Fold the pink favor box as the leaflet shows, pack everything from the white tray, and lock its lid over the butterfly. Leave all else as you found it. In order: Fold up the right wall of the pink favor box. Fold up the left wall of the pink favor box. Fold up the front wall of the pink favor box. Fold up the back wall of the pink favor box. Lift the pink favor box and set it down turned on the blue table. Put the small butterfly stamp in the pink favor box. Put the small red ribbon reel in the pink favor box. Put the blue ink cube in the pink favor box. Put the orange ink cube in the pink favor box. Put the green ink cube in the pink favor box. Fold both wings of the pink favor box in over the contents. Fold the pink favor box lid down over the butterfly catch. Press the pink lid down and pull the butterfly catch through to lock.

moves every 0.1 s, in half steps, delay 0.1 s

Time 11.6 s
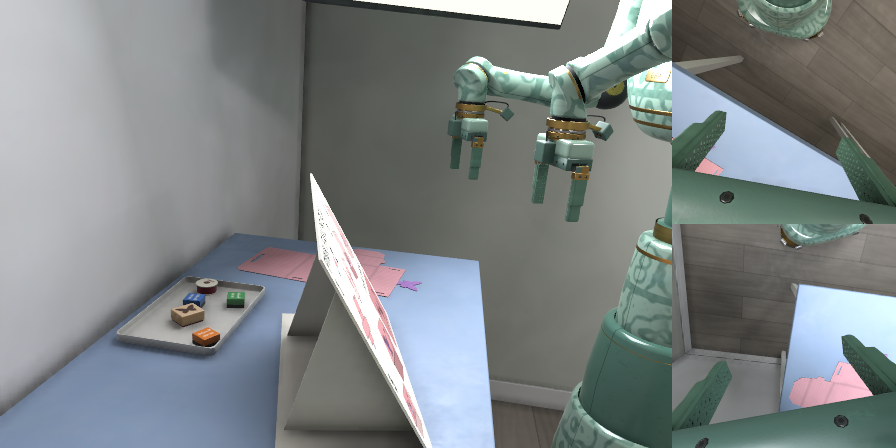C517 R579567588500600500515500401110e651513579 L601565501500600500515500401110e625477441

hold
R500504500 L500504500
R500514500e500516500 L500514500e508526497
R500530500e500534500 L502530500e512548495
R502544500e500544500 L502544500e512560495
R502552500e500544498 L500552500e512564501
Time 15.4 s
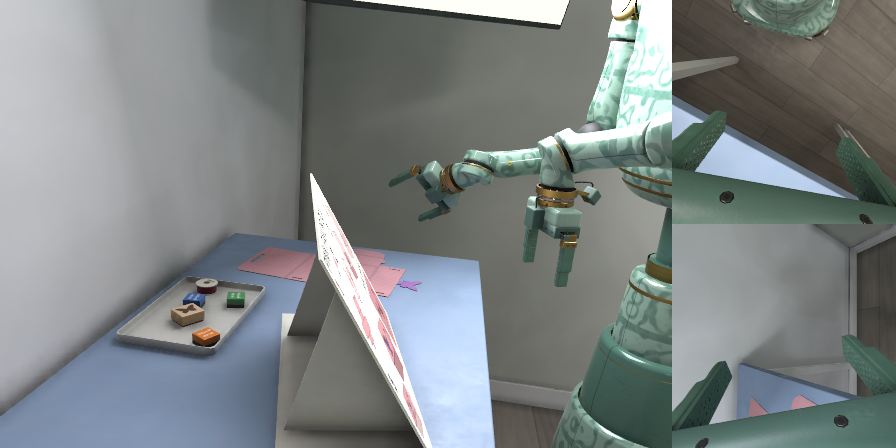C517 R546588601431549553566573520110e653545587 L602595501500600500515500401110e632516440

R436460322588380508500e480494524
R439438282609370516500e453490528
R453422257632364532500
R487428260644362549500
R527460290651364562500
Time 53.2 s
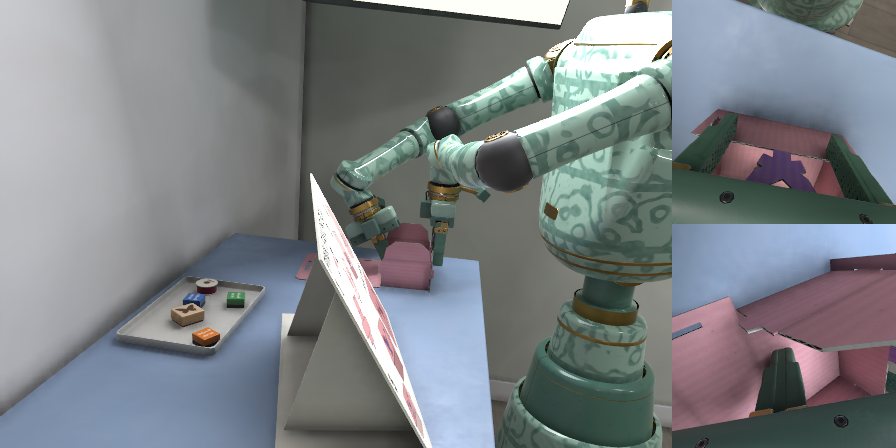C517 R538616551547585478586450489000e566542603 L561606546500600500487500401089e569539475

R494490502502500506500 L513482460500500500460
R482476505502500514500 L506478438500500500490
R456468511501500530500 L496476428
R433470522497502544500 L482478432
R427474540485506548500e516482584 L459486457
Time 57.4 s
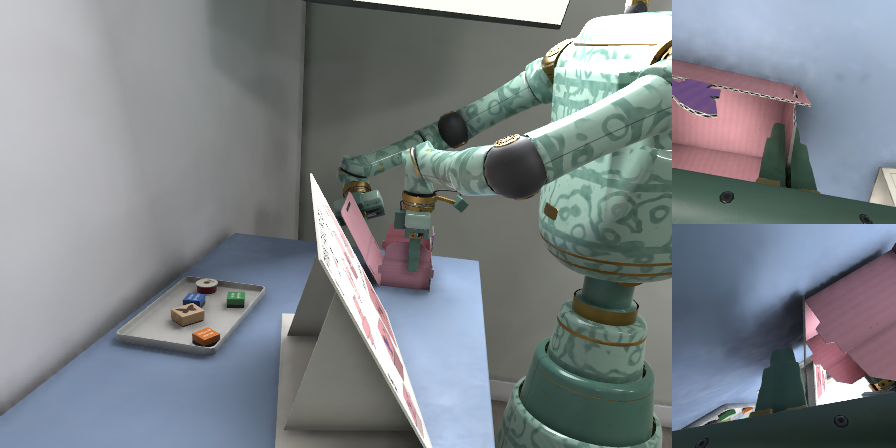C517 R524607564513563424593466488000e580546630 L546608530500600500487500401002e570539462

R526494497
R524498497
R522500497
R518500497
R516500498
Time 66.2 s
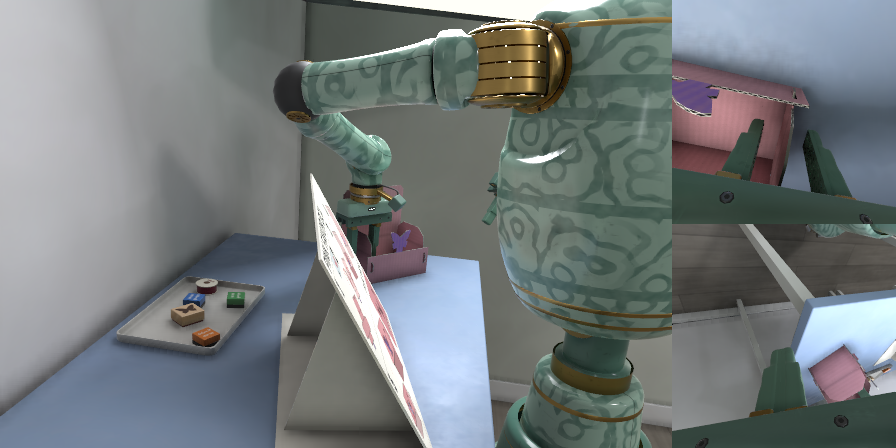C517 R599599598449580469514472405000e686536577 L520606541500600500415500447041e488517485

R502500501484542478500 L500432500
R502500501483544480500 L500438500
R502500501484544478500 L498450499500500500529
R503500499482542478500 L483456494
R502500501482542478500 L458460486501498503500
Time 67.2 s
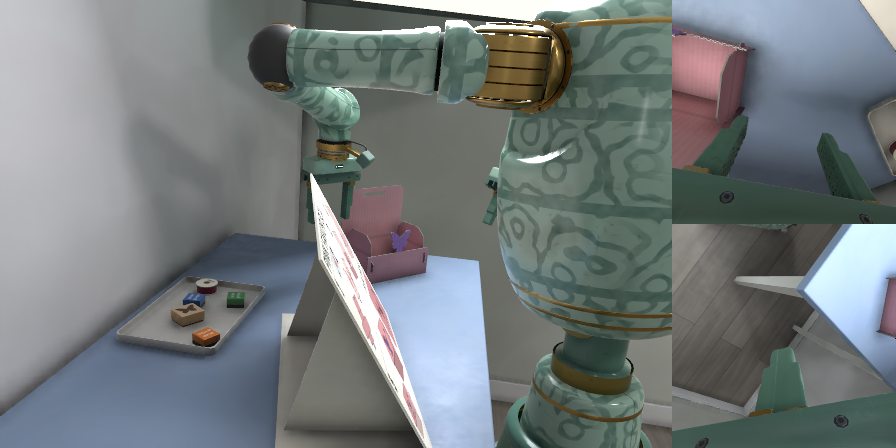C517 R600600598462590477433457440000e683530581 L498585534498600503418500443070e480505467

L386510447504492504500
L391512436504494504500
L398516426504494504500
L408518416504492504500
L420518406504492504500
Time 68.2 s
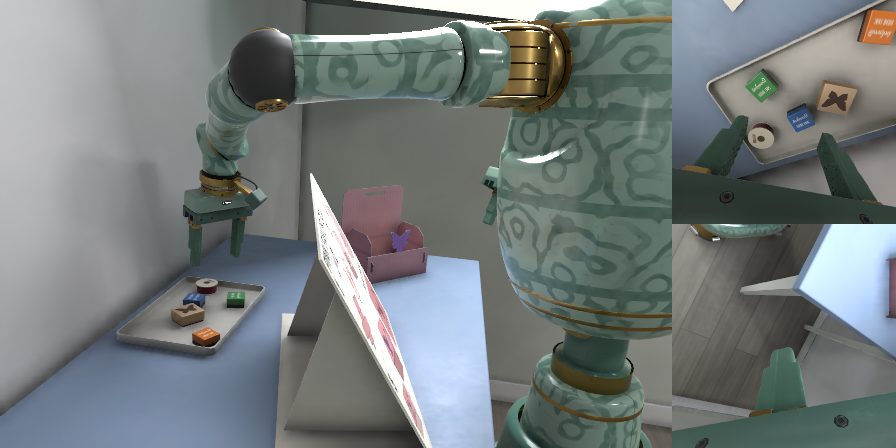C517 R600600598465591477424458451000e682529582 L451595491491599510425500434070e482508426

L481534444501494503500
L491522473
hold
hold
hold
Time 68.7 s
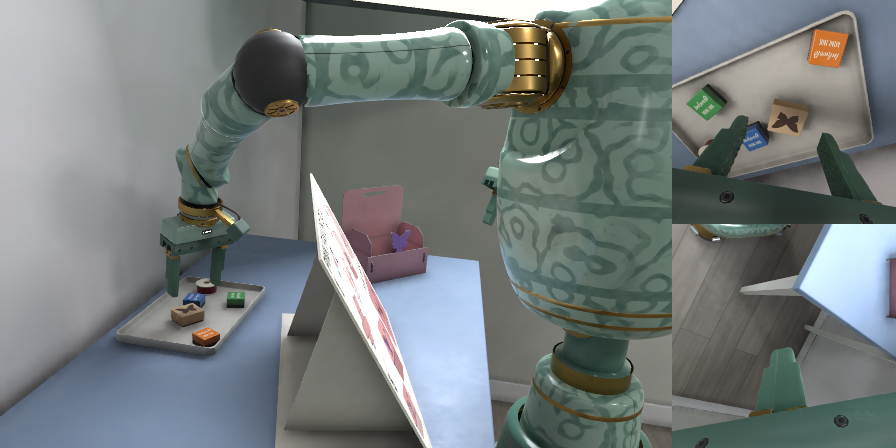C517 R600600598465591477424458451000e682529582 L446601478489599511427500431070e484508420

hold
hold
L501500503
hold
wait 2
L493516501
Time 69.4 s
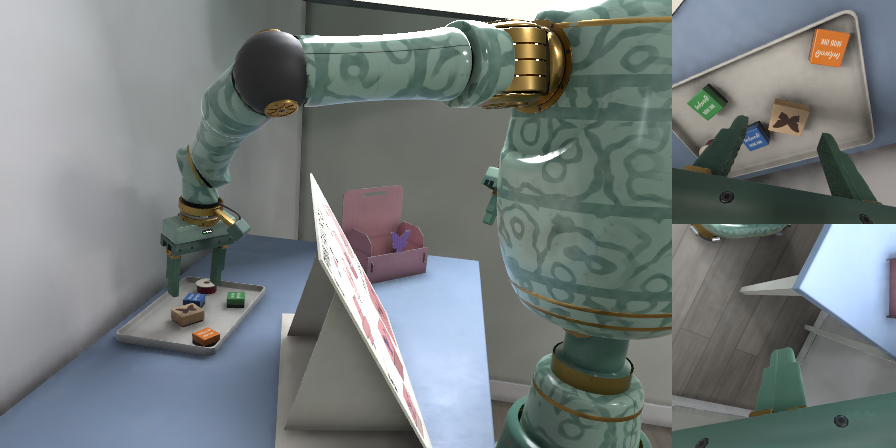C517 R600600598465591477424458451000e682529582 L446602479489599511428500431070e484508420

L485536504502502501500
L486542506
L489540504
L494536504
L496530503
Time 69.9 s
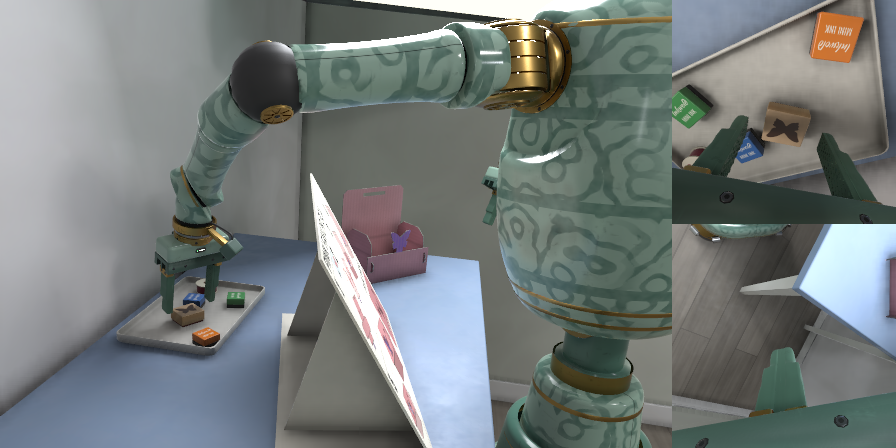C517 R600600598465591477424458451000e682529582 L443610480489599512427500432070e482511426

L497518501e495500518
L500506500500500500500e497496510
hold
L501498498500500500467
L500498500
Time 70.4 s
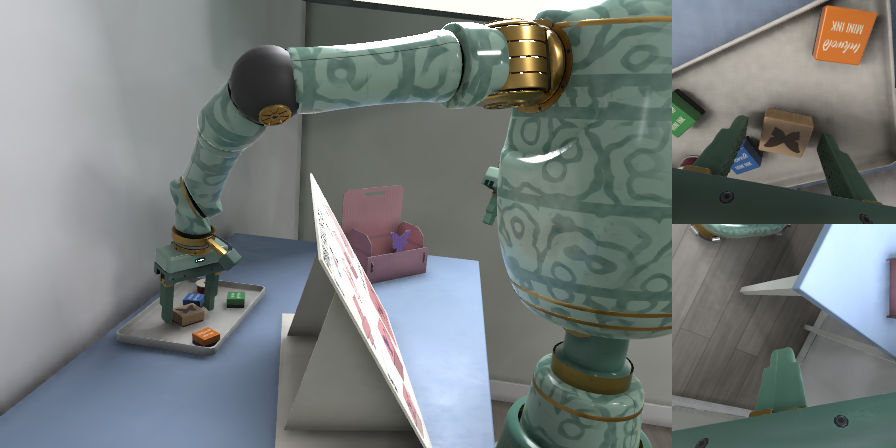C517 R600600598465591477424458451000e682529582 L443614480489599512427500432070e481512429

hold
hold
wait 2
L509462505
L521422511502502501500
L537396523503504504500
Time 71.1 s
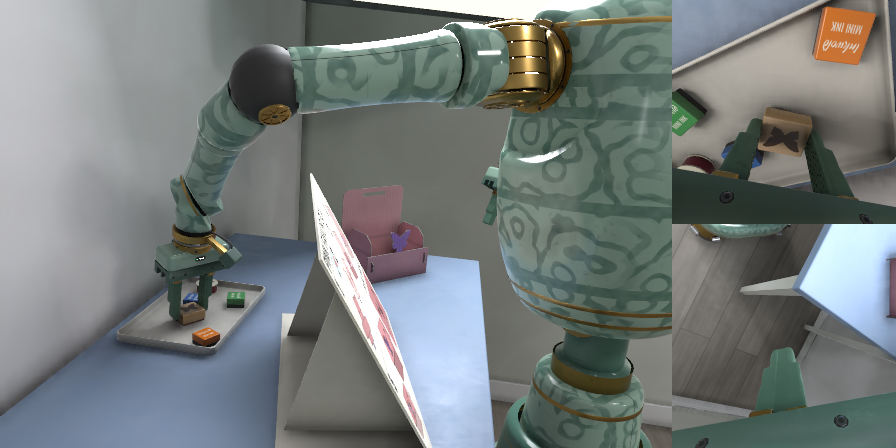C517 R600600598465591477424458451000e682529582 L443614480489599512427500432043e482511428

L552392535501506503500
L562394547501504503500
L569400555501504503500
L574406557501506503500
L579410562501506503500
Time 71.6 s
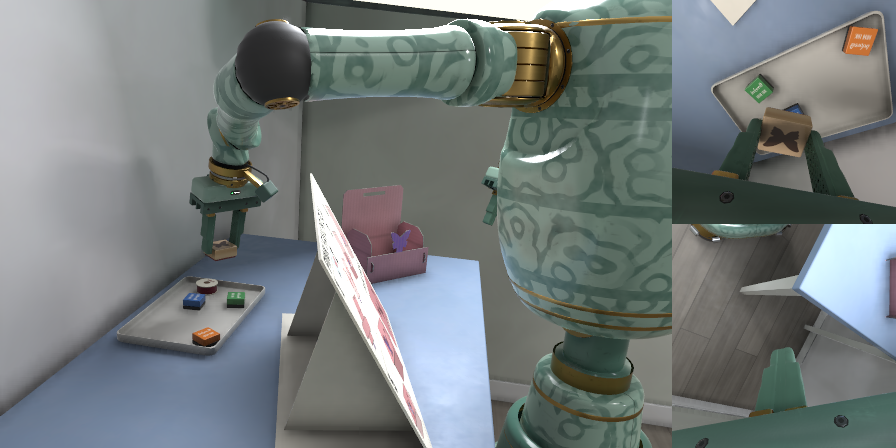C517 R600600598465591477424458451000e682529582 L457584490486598514424499434043e485506417

L585420567501504503500
L590432570501504503500
L595460573503506504500
L600488573e476484582
L599518575501504503500e479492604
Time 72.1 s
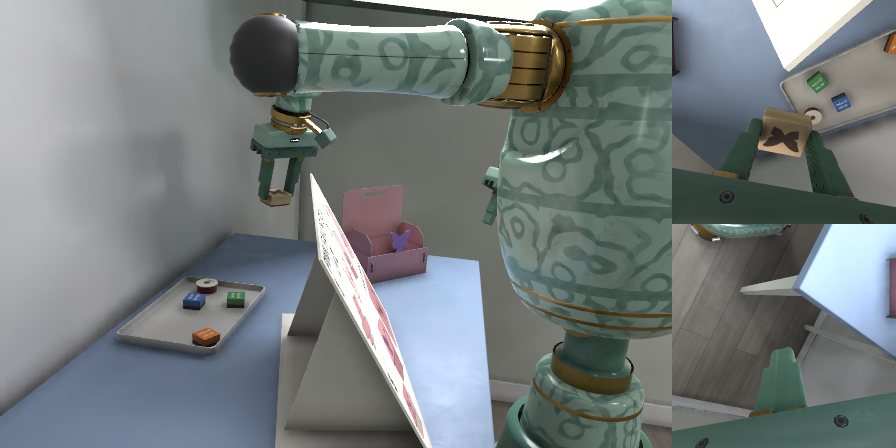C517 R600600598465591477424458451000e682529582 L479566508483597516422497438043e481504427

L595534579503506504500e485502614
L595542583504506502500e495508625
L594538585504506502500
L595532588503506504500
L594528590
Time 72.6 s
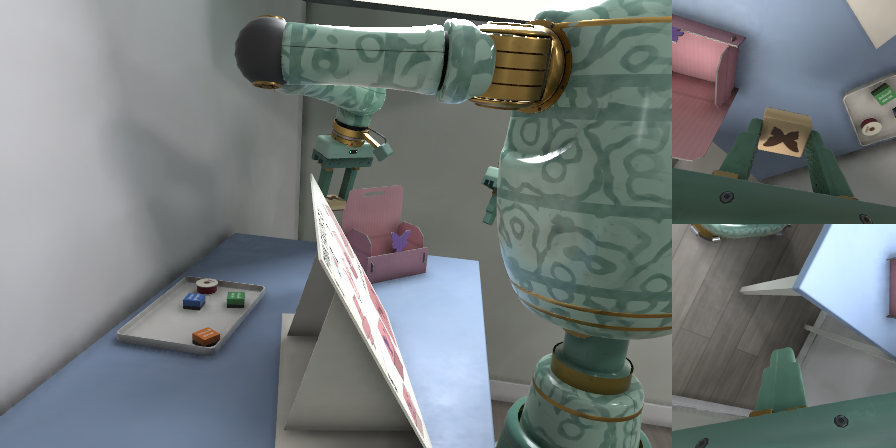C517 R600600598465591477424458451000e682529582 L502573527481597518420495441043e479503459

L591528591504504502500
L586532586504506502500
L569534568504506502500
L547532548504504502500
L524520523
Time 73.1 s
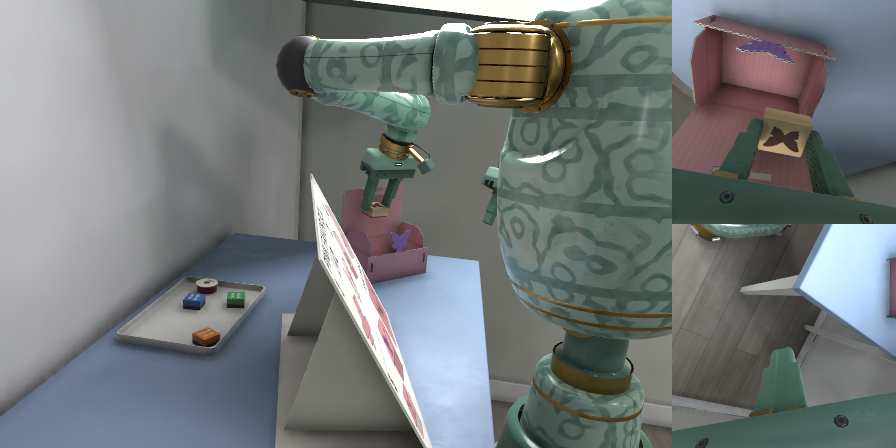C517 R600600598465591477424458451000e682529582 L526582550479596520417493444043e490509490

hold
L500500500
hold
L500502500
L499516502
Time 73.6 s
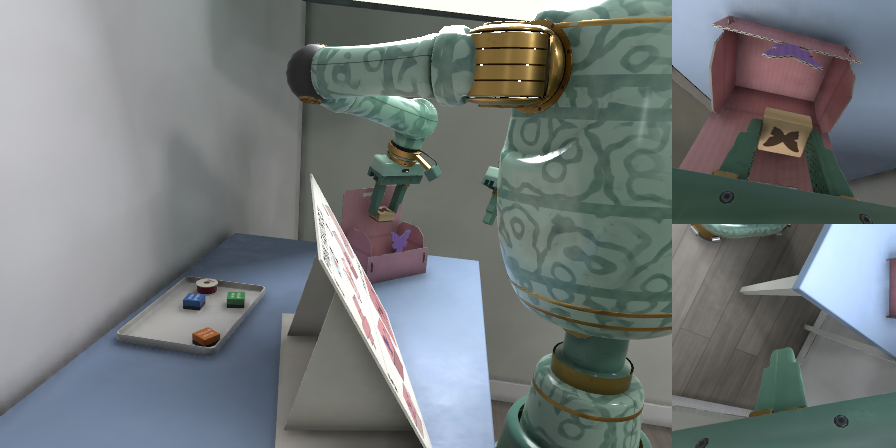C517 R600600598465591477424458451000e682529582 L530585555479595522417494445043e493511494

L496534503497500501500
L493554505
L490566506
L490570506
L490566506
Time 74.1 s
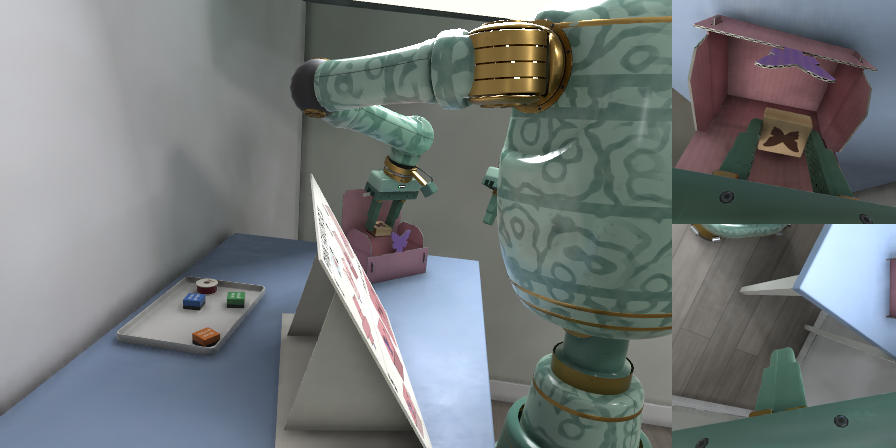C517 R600600598465591477424458451000e682529582 L529596556478596520417493445043e494518495

L494558504
L497548501
L498536499
L498526499
L500516500
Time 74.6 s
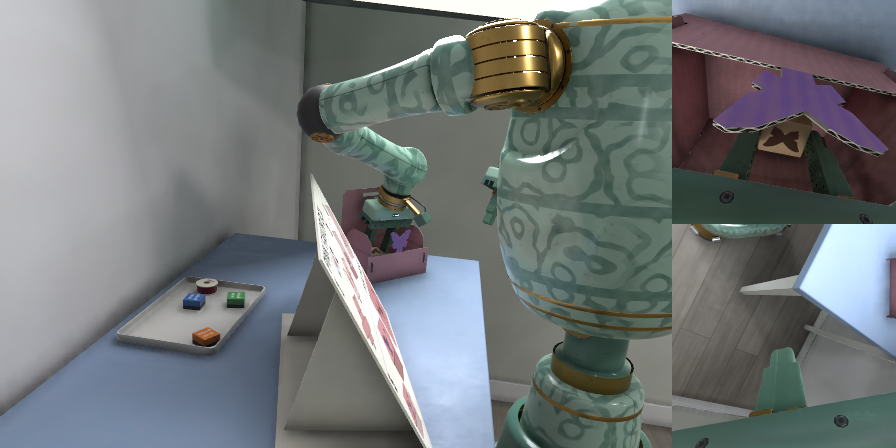C517 R600600598465591477424458451000e682529582 L527610557478596520417493445043e497527495

L500510500502500501510
L500504500502500501508
L501500498
hold
hold
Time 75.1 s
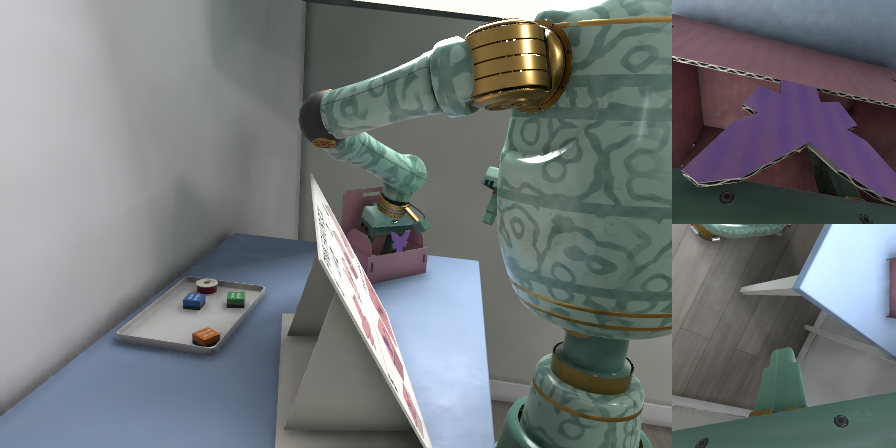C517 R600600598465591477424458451000e682529582 L527613557478595521417493445051e498529495

hold
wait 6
L501486498
L501470498e492476503
L504446497
L505426494
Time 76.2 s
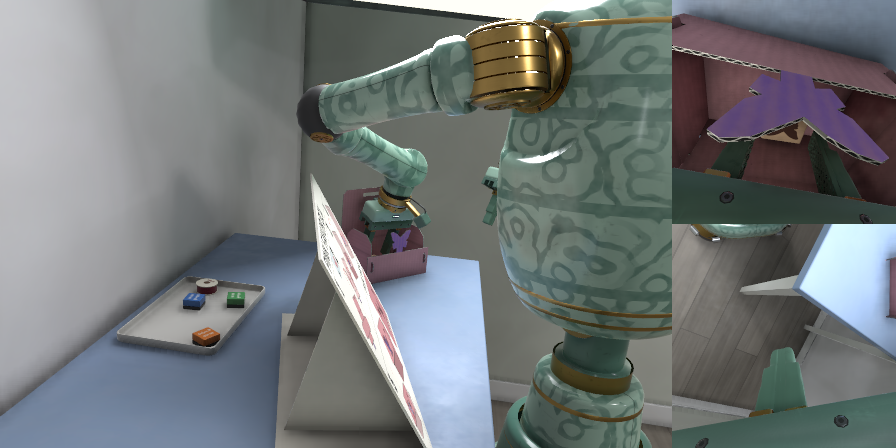C517 R600600598465591477424458451000e682529582 L527609557478595521417493445051e497526495

L508410493
L509406491
L496420487496498498500
L479436480496498496500
L450458461496496496500
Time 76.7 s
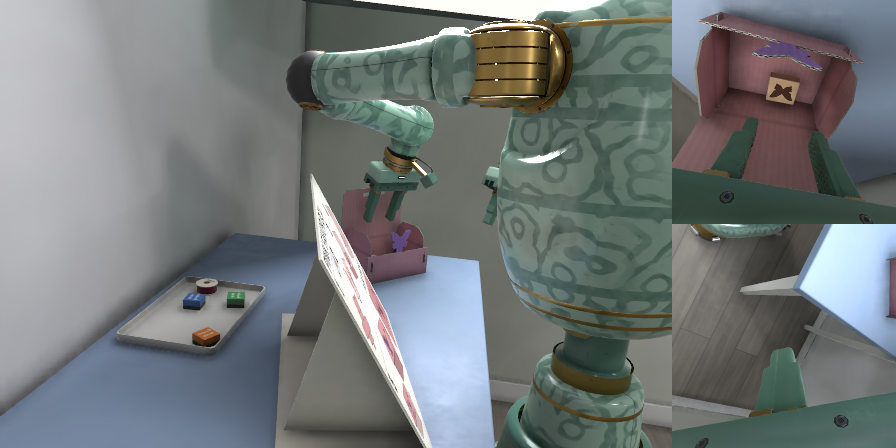C517 R600600598465591477424458451000e682529582 L528587554479596520417493445051e492513493

L423476443496496494504
L406494433495496493500
L400508432495494493500
L396520439494494495500
L393524446494496495500
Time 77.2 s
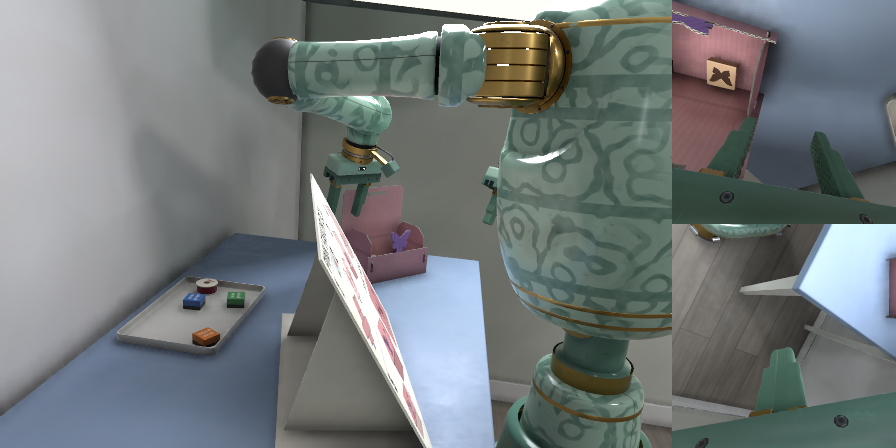C517 R600600598465591477424458451000e682529582 L506584539484597516419496442055e482510472

L391524454494496495500
L388524459495494493500
L389524458495494493500e496500455
L389522453496496496500e497498461
L391520450496496496500
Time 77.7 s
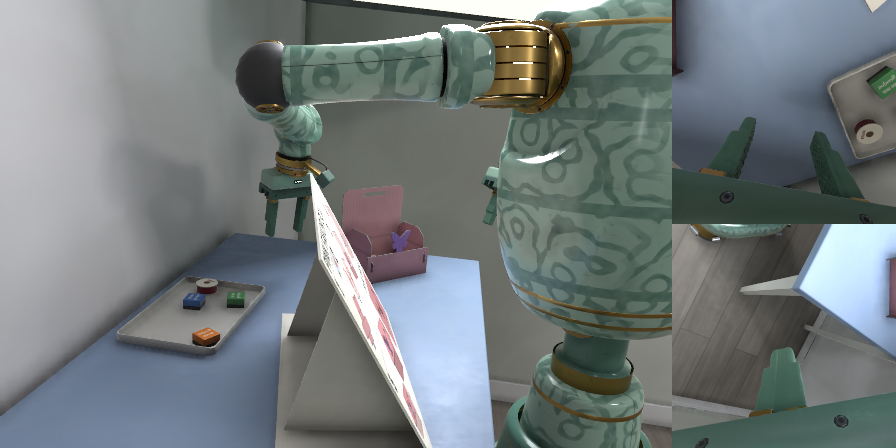C517 R600600598465591477424458451000e682529582 L476591527490599510421498438055e479511455

L395522447494496495500
L397526446496496496500
L403528449496496496500
L424532460497496496500
L450532475497498496500
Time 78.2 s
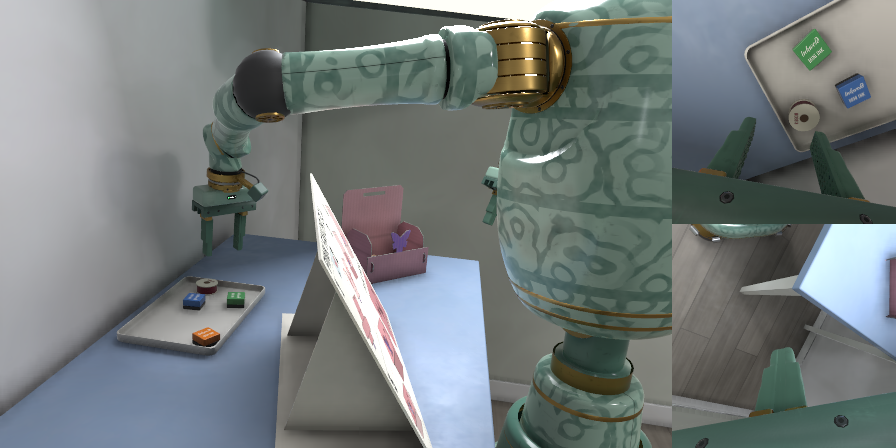C517 R600600598465591477424458451000e682529582 L449598514495600505424500436055e479514450

L475520487
hold
hold
hold
hold
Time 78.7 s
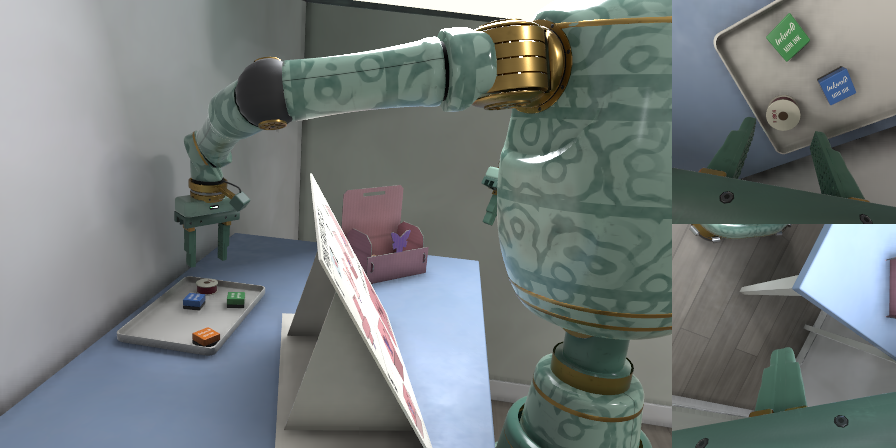C517 R600600598465591477424458451000e682529582 L444602511496600505424500435055e479516452

hold
L502500501
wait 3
L499508502500516500503
L499516502500532500500
L500518500502540501500
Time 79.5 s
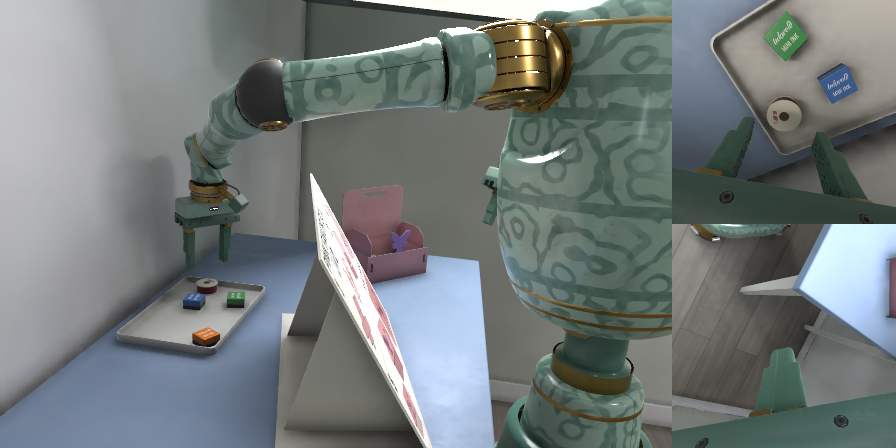C517 R600600598465591477424458451000e682529582 L444603512497600505419500441058e479517452

L500518500501540503500
L500518500501540503500
L502520501500538500500
L500522500500532500500
L500524500502522501500
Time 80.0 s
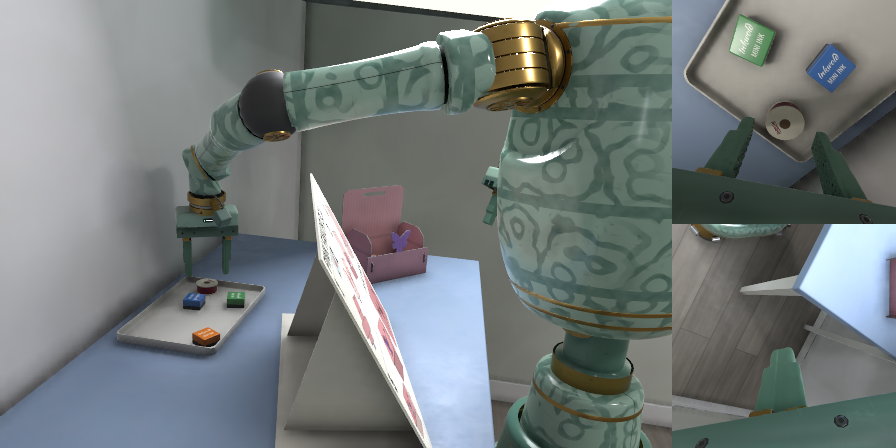C517 R600600598465591477424458451000e682529582 L444609512498600506404500474058e480521454

L499528502502512501500e504510515
L499530502500504500477
L499518502
L501506498
hold
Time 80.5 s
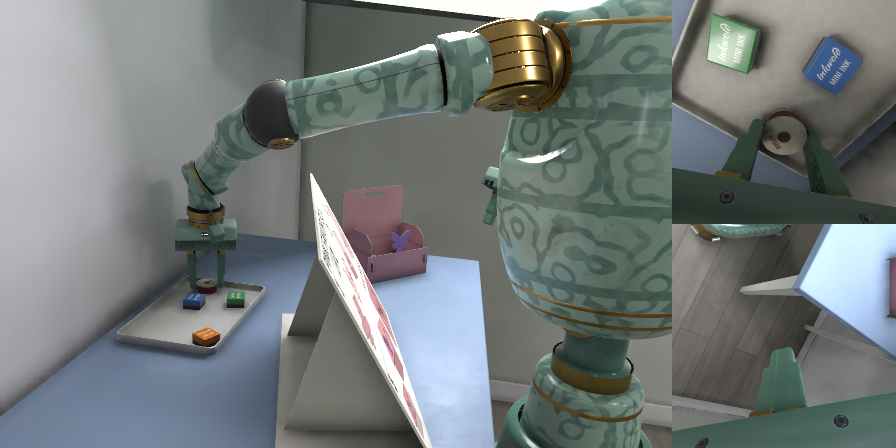C517 R600600598465591477424458451000e682529582 L444615512499600507402500481041e481524457

hold
hold
L512466504499496497500
L528432512500492496500
L556418526498490495500
L585426541497488492500
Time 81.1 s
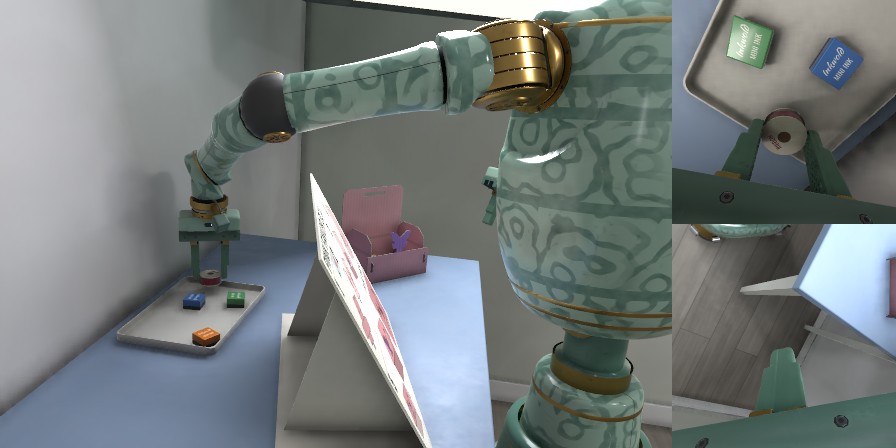C517 R600600598465591477424458451000e682529582 L447608514499600507402501479041e480520454

L604442552497488492500
L612454554497488492500
L620460551496488489500e499478529
L622462546496488489500
L624460542497488492500
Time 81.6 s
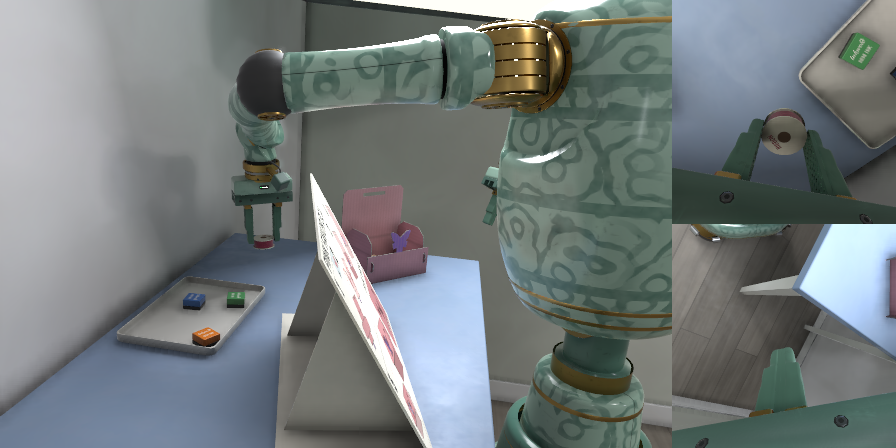C517 R600600598465591477424458451000e682529582 L473593526505600505405506468041e479513456

L624458538497486492500
L625460536498486490500
L627464537496488489500
L625470545497488492500
L621478552497488492500
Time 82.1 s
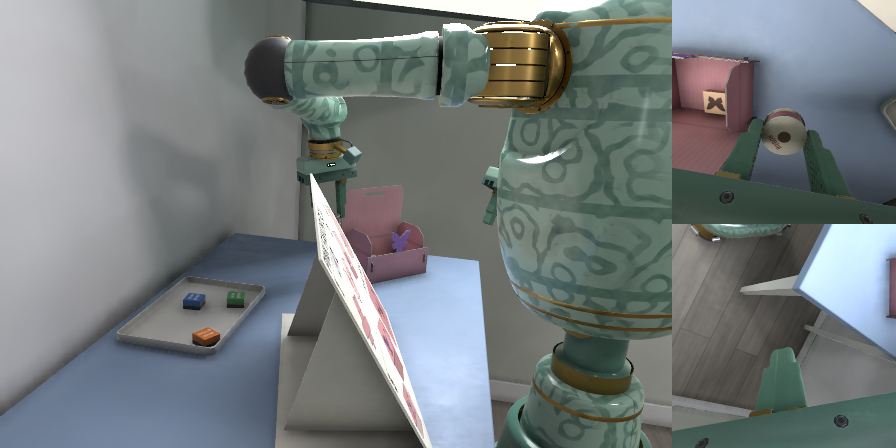C517 R600600598465591477424458451000e682529582 L505583536511599503410512457041e480509467

L617490561497488492500e535492594
L609502564497488492500
L585516554499490493500
L555526537501492494500
L525520517
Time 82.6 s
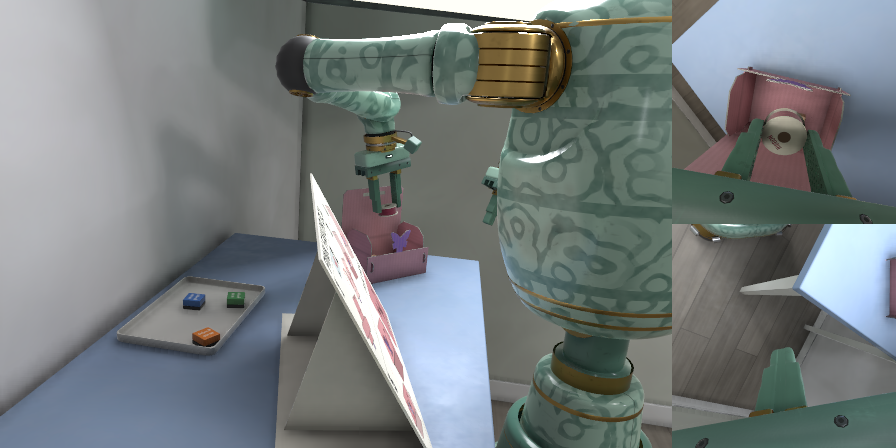C517 R600600599465591477424458451000e682529582 L534582551517599502416515447041e490508490

L507508504
hold
hold
L500498500
hold
hold
